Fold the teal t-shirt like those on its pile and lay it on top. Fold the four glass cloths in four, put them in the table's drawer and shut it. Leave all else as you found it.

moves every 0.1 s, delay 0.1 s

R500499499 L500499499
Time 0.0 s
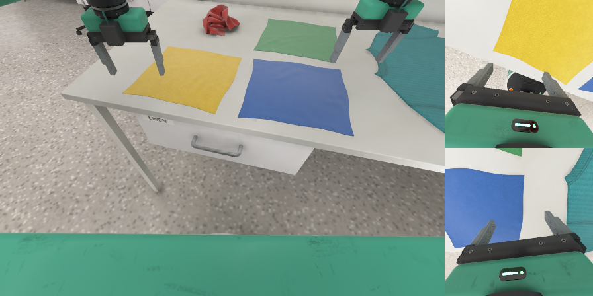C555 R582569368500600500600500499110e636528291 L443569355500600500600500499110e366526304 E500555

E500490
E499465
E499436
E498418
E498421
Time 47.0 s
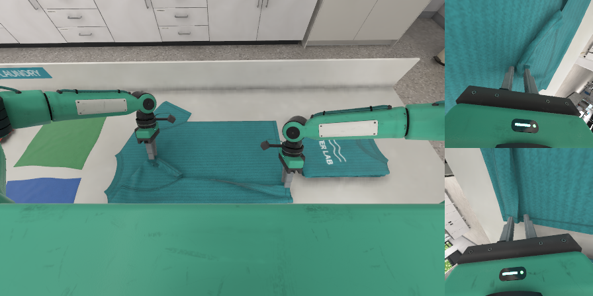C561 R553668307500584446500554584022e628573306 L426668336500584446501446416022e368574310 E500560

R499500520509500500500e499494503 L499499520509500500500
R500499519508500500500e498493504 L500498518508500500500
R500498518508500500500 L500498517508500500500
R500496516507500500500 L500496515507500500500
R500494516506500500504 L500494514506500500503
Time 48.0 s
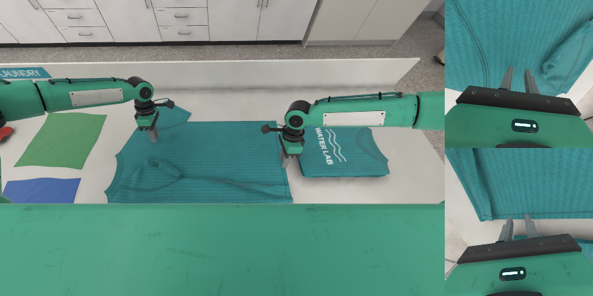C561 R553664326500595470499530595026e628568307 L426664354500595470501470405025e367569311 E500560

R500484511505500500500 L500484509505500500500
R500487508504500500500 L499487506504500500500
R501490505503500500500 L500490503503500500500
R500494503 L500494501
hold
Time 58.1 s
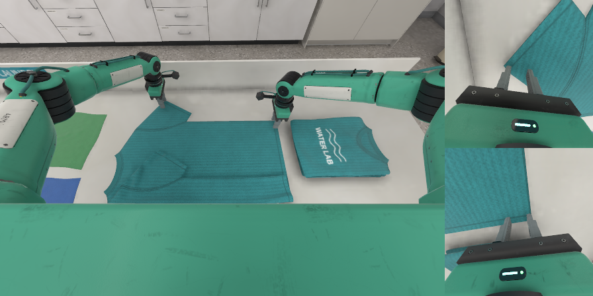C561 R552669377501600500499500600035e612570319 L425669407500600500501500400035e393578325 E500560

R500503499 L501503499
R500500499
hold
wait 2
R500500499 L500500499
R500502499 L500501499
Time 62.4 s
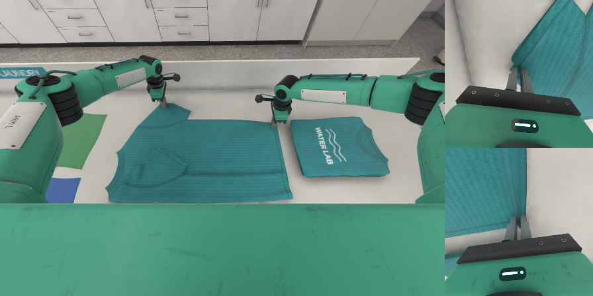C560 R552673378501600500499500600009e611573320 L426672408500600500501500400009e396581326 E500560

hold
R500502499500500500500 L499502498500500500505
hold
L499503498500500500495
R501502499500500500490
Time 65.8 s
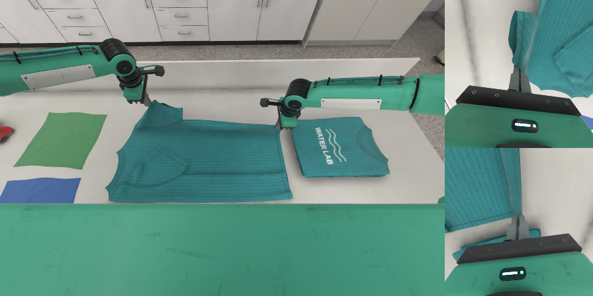C561 R552658365500598518499482598004e625563310 L426632372500598518501518402002e357556302 E500560

R500498490504500500500 L501496474504500500500
R501498491 L501497479
R501499494502500500500 L500498485501500500500
R500500497 L500499492501500500500
hold
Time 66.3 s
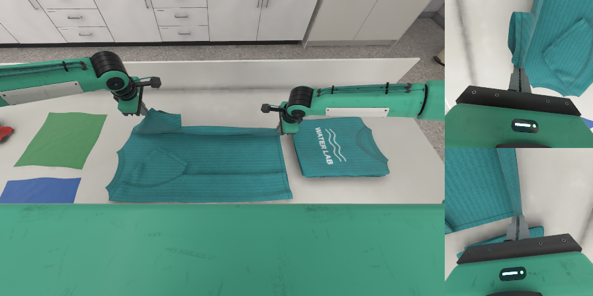C560 R553657361500597524499476597004e628564308 L426630360500597523501523403002e352556295 E500560

hold
hold
hold
hold
hold
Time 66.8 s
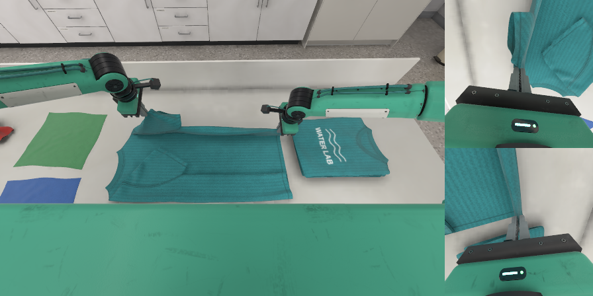C561 R553657360500597524499476597004e628564308 L426630360500597524501524403002e351556295 E500560

hold
hold
hold
hold
hold
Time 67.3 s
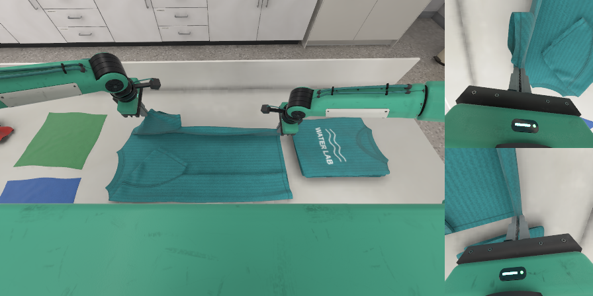C561 R553657360500597524499476597004e628564308 L426630360500597524501524403002e351556295 E500560

hold
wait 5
R500499497501500500500 L500500492501500500500e499496499
R500500494502500500500 L501502485502500500500e497499495
R501500491503500500500 L501503479503500500500e494502491
R500500489503500500500 L500505474503500500500e492504488
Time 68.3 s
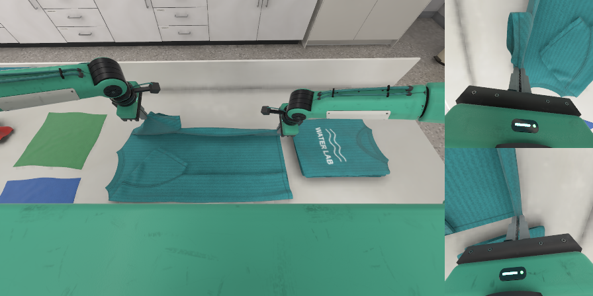C561 R552657359500597526499474597004e629564307 L426631355500597526501526403002e350556293 E500560

R500501489503500500500 L500507473503500500500
R500502489504500501500 L501508474503500500500
R500502490504500501500 L501509475504500500500
R501502490503500500500e501501498 L501510475504500500500
R500502491503500500500 L501511476503500500500
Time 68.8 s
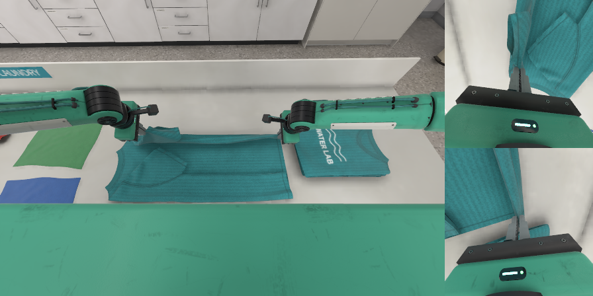C560 R552658354499595532499468595004e631566304 L426636342500595532501532405002e346558286 E500560

R500503492503501500500 L500513477503500500500
R500504492503500500500 L500516478503500500500
R500503492503500500500 L500517479503500500500
R500504493503500500500 L500518479503500501500
R500505493503500500500 L501519479503500500500
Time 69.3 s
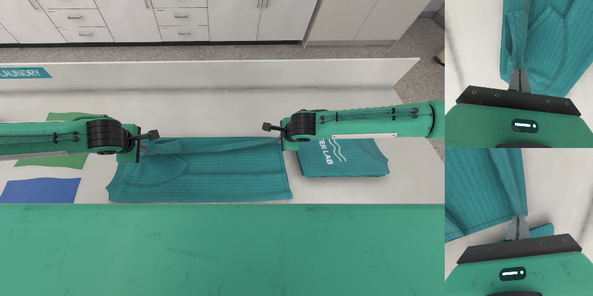C560 R553660350499593536499464593004e633568302 L426644331500593537501537407002e343563281 E500560

R501505492504500500500 L501519480503500500500
R501505493504500500500 L500519480503500500500
R500505494503500500500 L500520481503500500500
R500506493503500500500 L500520483503500500500e502511499
R500506494504500500500 L500521483503500500500e503510501
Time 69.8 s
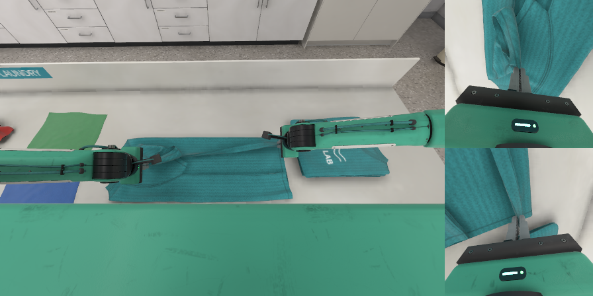C560 R552664346499591542499458591004e633571301 L426656320499591542501542409002e343570278 E500560

R501507494503500500500 L501520484503500500500e503513500
R501506495502500500500 L501517487503500500500
R500503497502500500500 L500511491
L500505495501500500500
R500500499 L500501498
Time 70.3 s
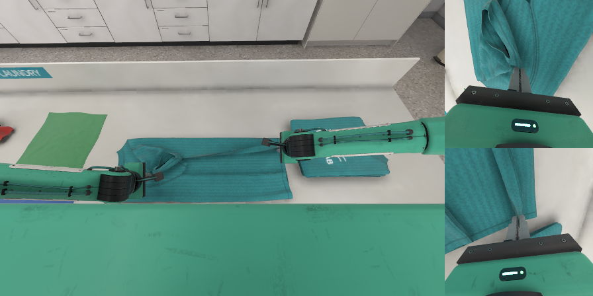C560 R553667344499589547499453589004e634575299 L426665313499589547501547411002e344576277 E500560

hold
hold
hold
R501498499497500500510 L500499499498500500510
R501497500493500500527 L500499499496500500515
R500497501488500500500 L500500498495500500500
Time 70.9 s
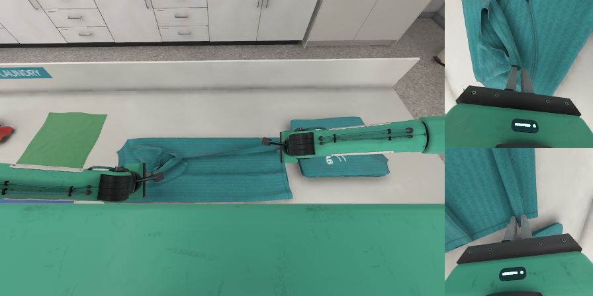C560 R553667344499590543499457590021e634574300 L426665313499589545501545411017e344576277 E500560

R500498500485500500516 L500500498493500500510
R500499500485500499500e491488513 L500499498492501500500
R500501499485500499500 L500497499491502501509
R500504499484500500500 L500494499489504501500
R500507499485500500503 L501492499488506501504
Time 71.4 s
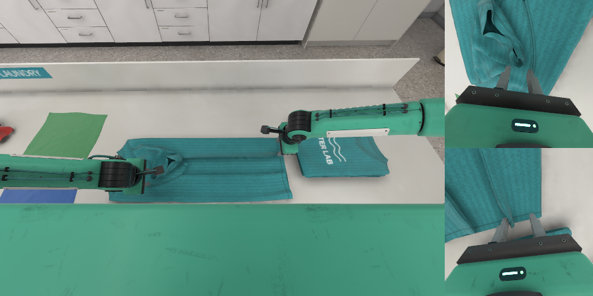C560 R553667345500599517499483599047e630569305 L426665313499595531498531405036e344574279 E500560

R500505499488500500500 L501491500489506501500
R500502497492501500500e493499507 L500491501490506501500
R500500492496501500500 L500492503493507502500
R500499488 L500493505495508501500
R501499484 L500494506495507501500
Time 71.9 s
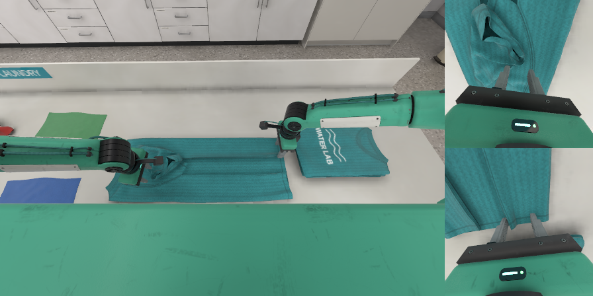C561 R553669343501600501500499600050e627568309 L426661314500599514487514402040e345568283 E500560

R501499482 L500494507495507501500
R500500481 L501494507495508501500e505490512
R500500481 L500495508495507501500e505490512
R501499482 L500496508495507501500e505495510
R500499483 L500496507495507500500
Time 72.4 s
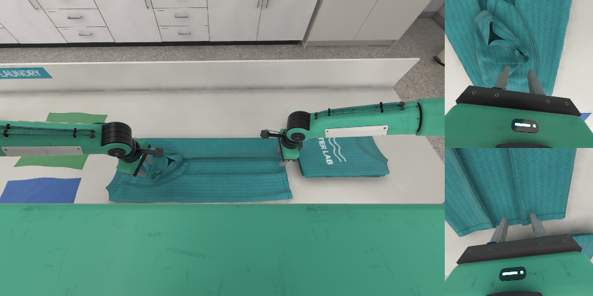C560 R553669333500600501500499600050e629569306 L426658318500600504471503404040e347564287 E500560

R500497485 L500496508497508500500
R500495487 L500496509500510500500
R500492488 L500497508500510500500
R500489489 L500498508500510500500
R500487490e504491498 L500498509500510500500
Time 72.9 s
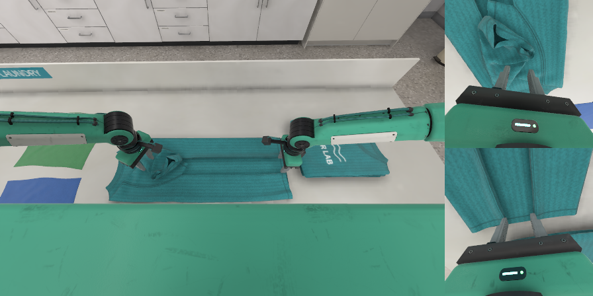C560 R553667326500600501500499600050e632568303 L426656323500600500455500411040e349562290 E500560

R500486491 L500498509500509500500
R500488493 L500498507500507500500
R500492494 L500499504500505500500
R500496497 L500499502
hold
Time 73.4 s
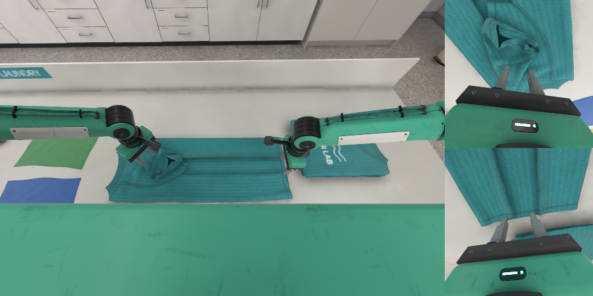C560 R553661322501600501500499600050e634565301 L426656328500600500443500418040e350561292 E500560

R500499499
hold
L501500499501501500503
L501501503501504500500
L502503508500507500505
L503506512500510500500
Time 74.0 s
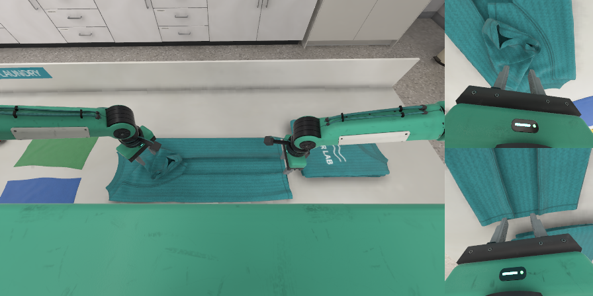C560 R553661322501600500500500600050e634565301 L426656328500600500441500419043e350561293 E500560

L504509514500513500506
L504510511500514500500
L504511507500514500500e509501512
L504513503501510500500
L504515500501505500500
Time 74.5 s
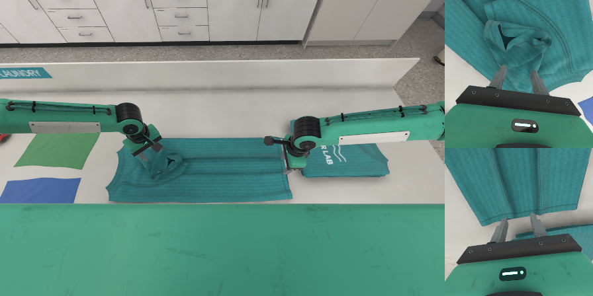C560 R553661322501600500500500600050e634565301 L428662335500600500424500435054e355562299 E500560

L503516496500502500500
L503513495
L504508493
L506502491
L508500488
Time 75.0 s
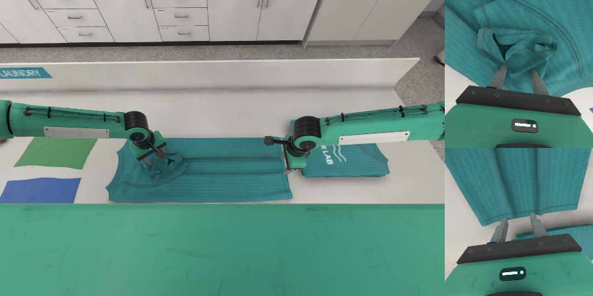C560 R553661322501600500500500600050e634565301 L430669333500600500421500439054e357566301 E500560

L510500486
L511500484
L511500484
L512499484
L511499484
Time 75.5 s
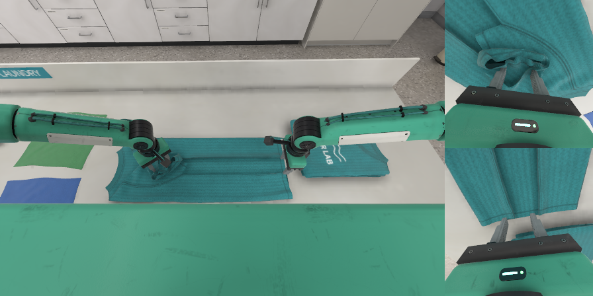C560 R553661322501600500500500600050e634565301 L435670327500600500421500439054e358568302 E500560

L511500484
L511500484e506503506
L511499485e506503506
L511498485e506505505
L510499485e506505505
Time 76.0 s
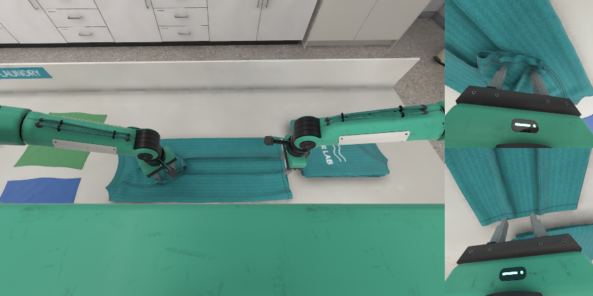C560 R553661322501600500500500600050e634565301 L442670318500600500421500439054e361571305 E500560

L509499486e506504505
L508498486
L507497487
L506494488
L506490489
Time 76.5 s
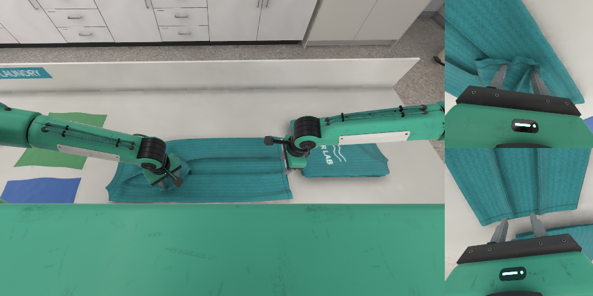C560 R553661322501600500500500600050e634565301 L447669310500600500421500439054e363573307 E500560

L505486489
L504485490
L503487493
L502490495
hold
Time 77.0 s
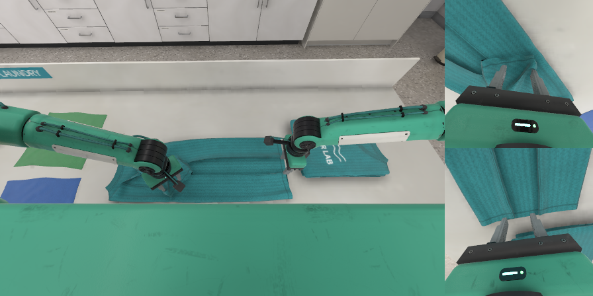C560 R553661322501600500500500600050e634565301 L449662306500600501421500439054e364572307 E500560

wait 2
L500499499
hold
L501499499500499500500
L505498498500495500500
L510498498500491500500
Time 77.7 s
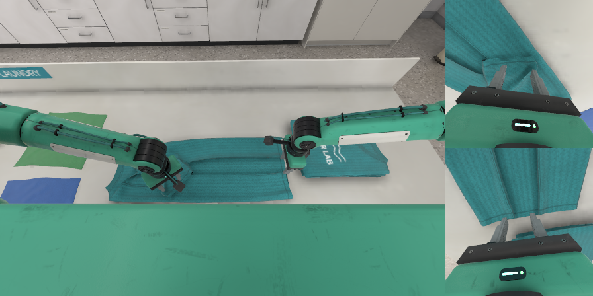C560 R553661322501600500500500600050e634565301 L450661305500600500421500439054e364571307 E500560

L514497498500487500500
L516496498501485500500
L516497498501485500500
L516497498500485500497
L516497498500484500500
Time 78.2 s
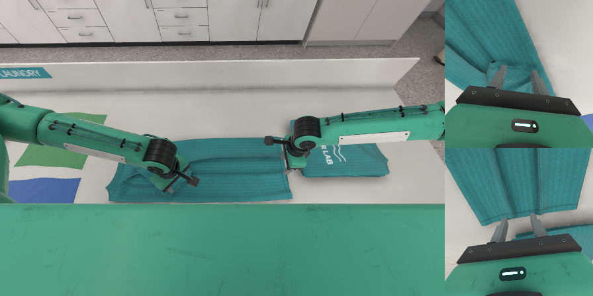C560 R553661322501600500500500600050e634565301 L457660304500600501438500421054e369576311 E500560

L516497498500484500500e514507509
L516496498500485499500e514506508
L516496498500485500500
L516497497500485500500
L516497498500485500500
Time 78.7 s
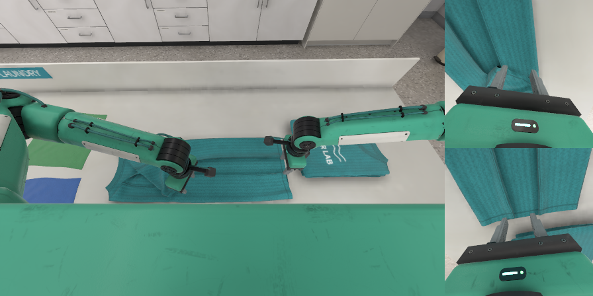C560 R553661322501600500500500600050e634565301 L465658304500600500462500408051e377581316 E500560

L516496498500484500500
L516496498501484500497
L516497498501485499500
L516497498500485499500
L516497498500484500500
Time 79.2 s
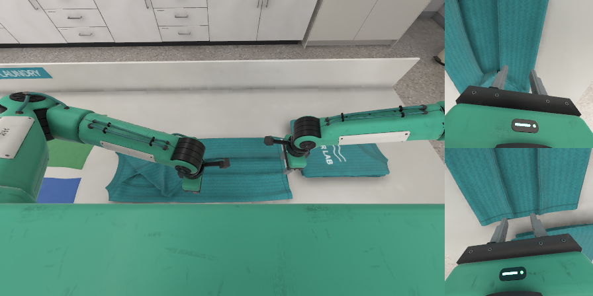C560 R553661322500600500500500600050e634565301 L474657303499600500491500400048e385587319 E500560

L515497498500485500500
L516496498500485500500
L515496497500485500500
L516496497500485499500e516507504
L516497498500484500497e516507504
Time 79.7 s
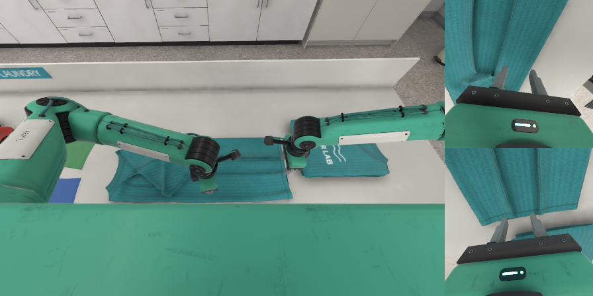C560 R553661322500600500500500600050e634565301 L483655302500600500521500402048e394593321 E500560

L516497498500484500500e516508503
L514497498501486500500
L510498498501490500500
L506498499500494499500
hold
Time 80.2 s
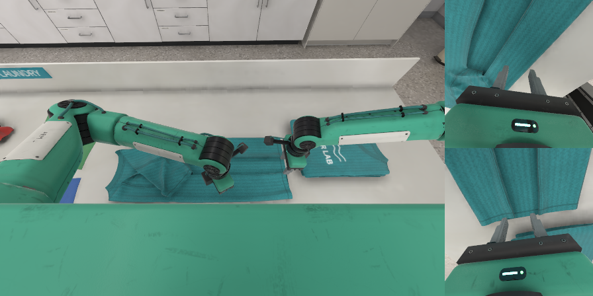C560 R553661322500600500500500600050e634565301 L492653301500600500549501413045e402597323 E500560

hold
L499499499500500500500
hold
L495499500500501500497
L484500502
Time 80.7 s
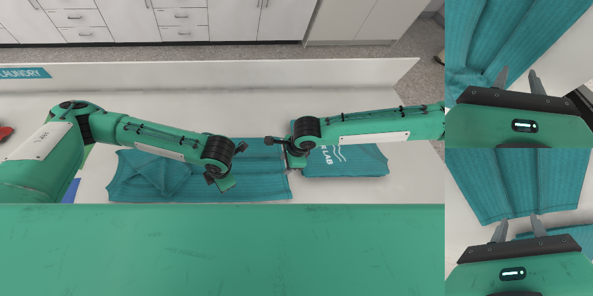C560 R553661322500600500500500600050e634565301 L493653302500600500550500414044e402597322 E500560

L471500505500502500493
L461500508500504500500
L455500510500505500494
L454500511500505500500
L455500511500505500494
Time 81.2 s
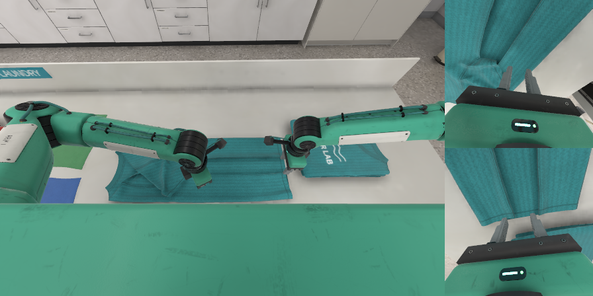C560 R553661322500600500500500600050e634565301 L477653306500600500546500411029e385592317 E500560

L456501511500505500500e459479476
L457502512500504500493
L458502512500504500500
L458502513500505501494
L459502513501505501500
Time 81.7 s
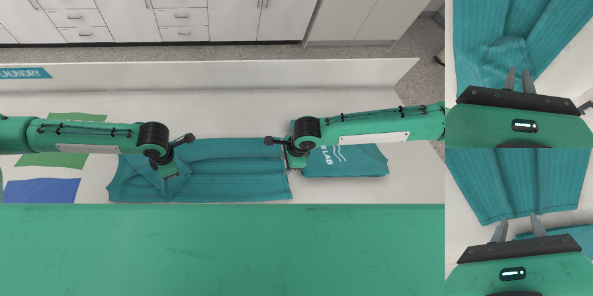C560 R553661322500600500500500600050e634565301 L453655312501600500537499407016e362582302 E500560

L459502513501504500497
L460503513500504500500
L461504513500505500495
L461505514500505500500e485486479
L461509515500505501500
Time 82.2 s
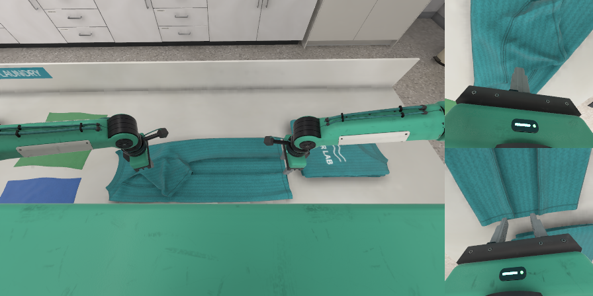C560 R553661322501600500500500600050e634565301 L428657321500600500528500404000e348574286 E500560

L463515515500506501500
L468518513500505500500
L477514510500504500500
L485509506
L494503502501501500500
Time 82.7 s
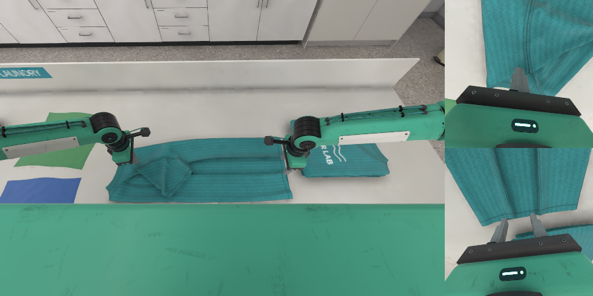C560 R553661322501600500500500600050e634565301 L411665329500600499519499402000e343571278 E500560

hold
hold
hold
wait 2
L501499500
hold
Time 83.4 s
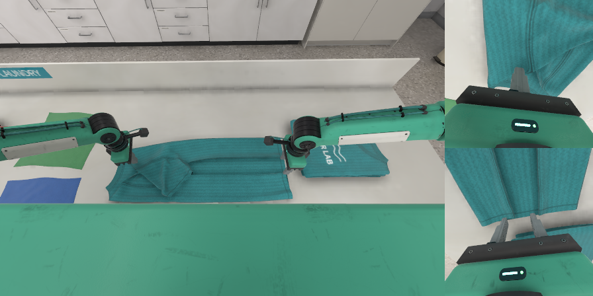C560 R553661322501600500500500600050e634565301 L410665329500600500518500402000e343571278 E500560

hold
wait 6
L501502499
L501505499
L501507500
L501508501
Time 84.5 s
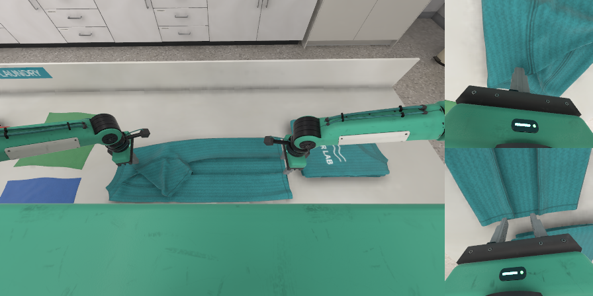C560 R553661322501600500500500600050e634565301 L411667329500600500518500402000e343571278 E500560

L501507500500500501500
L501504500
hold
L501500499
hold
hold
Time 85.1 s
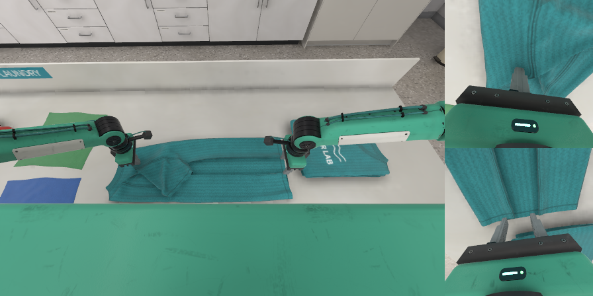C560 R553661322501600500500500600050e634565301 L411670330499600500518500402000e344573280 E500560

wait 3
L500500499
L500501499
hold
hold
L500500499
L500501499
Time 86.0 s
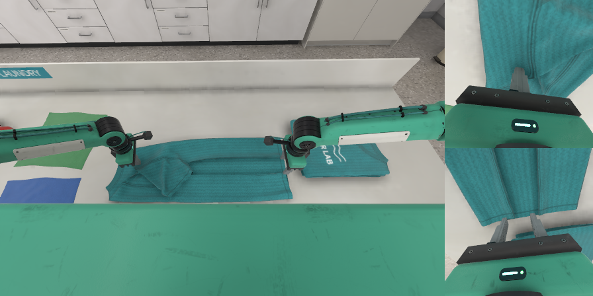C560 R553661322501600500500500600050e634565301 L411670330499600500518500402000e345573280 E500560

hold
L501500499
L501500499
L500501500
hold
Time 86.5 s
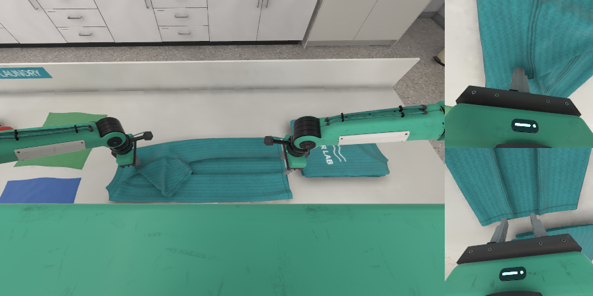C560 R553661322501600500500500600050e634565301 L411671330499600500518500402000e345574280 E500560

L500500499
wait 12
L499499501500501500500
L498499503500503500500
L497499505500504500500
L497499506500504500500
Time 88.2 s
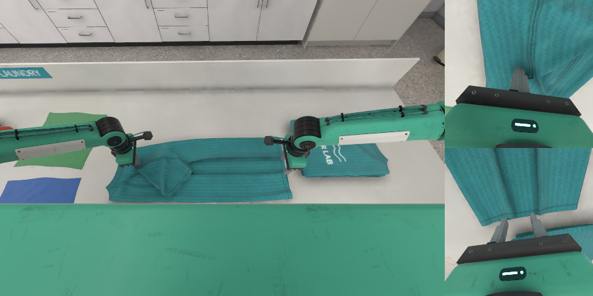C560 R553661322501600500500500600050e634565301 L411671331499600500516500401000e345574280 E500560

L496499507500504499500
L496499507500504500500
L496499507500505500500
L496499507500505500500
L496499507500504500500
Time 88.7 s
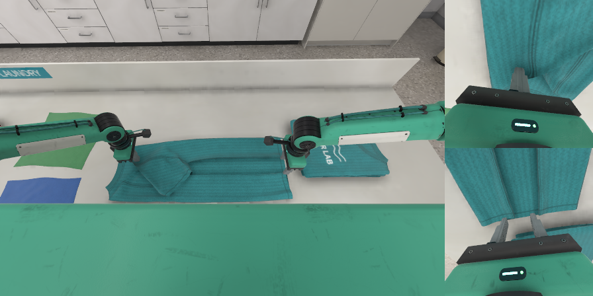C560 R553661322501600500500500600050e634565301 L409671335500600499508499400000e345573281 E500560

L496499506501504500500
L497499505501504500500
L498499503
L499499501500501500500
hold
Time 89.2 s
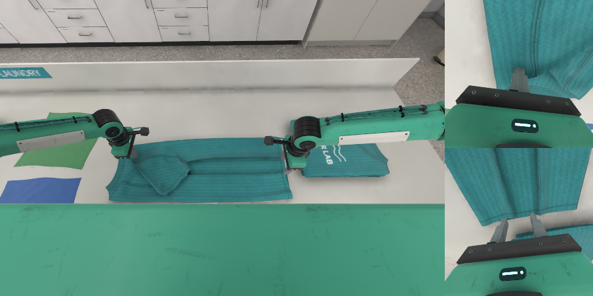C560 R553661322501600500500500600050e634565301 L407671338500600500501500400000e346573282 E500560

hold
L500499501500501500500
L499500504500502500500
L498500506500503500500
L497499508500504500500
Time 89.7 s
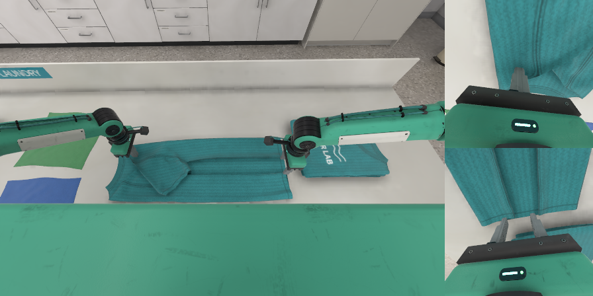C560 R553661322501600500500500600050e634565301 L406671340500600500498500400000e346573283 E500560

L497499508500504500500
L497499508500504500500
L497499508501504500500
L497499508501504500500
L497499509500504500500
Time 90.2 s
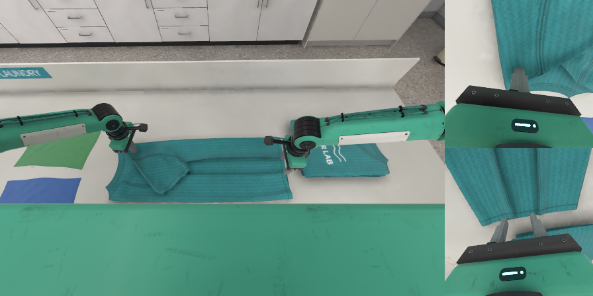C560 R553661322501600500500500600050e634565301 L404671344500600500491500400000e347573284 E500560

L497499509500504500500
L497499508500504500500
L497499508500504501500
L498499506
L498499504501502500500
